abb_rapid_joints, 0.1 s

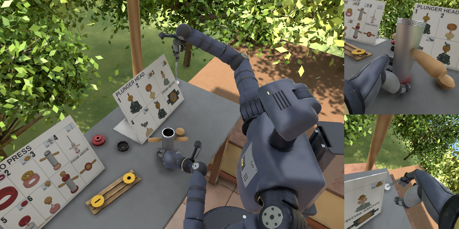R joints 143 87 -120 84 -126 102 -114, 410 -689 1088, -1 1 -100, 15 -99 -1, 38, tips 15 20 124, 24 74 125, 6 74 126, -10 40 66, -22 39 60. L joints 42 5 -87 106 -16 -65 120, 413 -224 839, 18 -75 -64, -98 -6 -21, 64, tips 18 -15 124, 21 -98 125, 1 -90 130, -10 -40 65, -22 -39 59. Torso joints 636. Base. Camera 384 550 1858, 2 -71 -70, -100 -6 3
T_ROB_R: MoveAbsJ [143.1,86.8,-119.6,84.3,-126.5,102.5,-113.6], vmax, fine, tool0;
T_ROB_R: g_MoveTo 38.3;
T_ROB_R: Set_thumb [15.2,20.3,124.4];
T_ROB_R: Set_index [23.6,73.6,125.0];
T_ROB_R: Set_middle [6.0,73.7,125.5];
T_ROB_R: Set_ring [-9.9,40.3,65.9];
T_ROB_R: Set_little [-21.7,38.6,59.7];
T_ROB_L: MoveAbsJ [42.0,5.0,-87.1,105.8,-16.2,-65.0,119.9], vmax, fine, tool0;
T_ROB_L: g_MoveTo 64.3;
T_ROB_L: Set_thumb [17.8,-14.7,124.4];
T_ROB_L: Set_index [20.5,-98.3,125.3];
T_ROB_L: Set_middle [1.3,-89.6,130.3];
T_ROB_L: Set_ring [-9.9,-40.2,65.3];
T_ROB_L: Set_little [-21.6,-39.3,59.2];
Set_torso [636.4];
Set_base [0.0,0.0,0.0];

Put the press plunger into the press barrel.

T_ROB_R: MoveAbsJ [140.6,86.5,-119.0,74.9,-127.2,94.2,-121.0], vmax, fine, tool0;
T_ROB_R: g_MoveTo 38.6;
T_ROB_R: Set_thumb [15.4,20.0,124.7];
T_ROB_R: Set_index [23.5,73.3,125.5];
T_ROB_R: Set_ring [-10.0,41.0,65.8];
T_ROB_R: Set_little [-21.4,38.5,59.6];
T_ROB_L: MoveAbsJ [41.9,5.1,-87.1,105.7,-16.2,-64.7,120.2], vmax, fine, tool0;
T_ROB_L: g_MoveTo 49.7;
T_ROB_L: Set_thumb [17.6,-28.1,123.1];
T_ROB_L: Set_middle [1.4,-75.1,128.9];
T_ROB_L: Set_ring [-9.9,-40.2,66.8];
T_ROB_L: Set_little [-21.4,-39.3,59.3];
Set_base [0.2,0.0,0.0];
